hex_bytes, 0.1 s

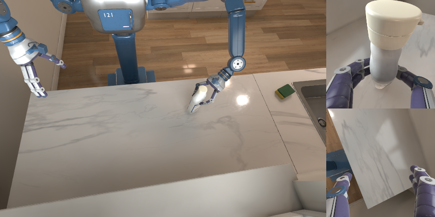R -363 519 349, 26 94 -22, -16 -18 -97, 126, tips 0 -75 146, 12 74 147, -12 74 147. L 236 722 396, -62 62 -48, -62 0 79, 39, tips 0 32 145, 12 -25 146, -12 -25 146. Camera 837, 7 90 42, 100 -7 0

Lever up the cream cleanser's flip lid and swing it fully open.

8497FF8267E883E7A721080084D8008007B38008007B38008648077E0800800800CDF800800800800800800800800800
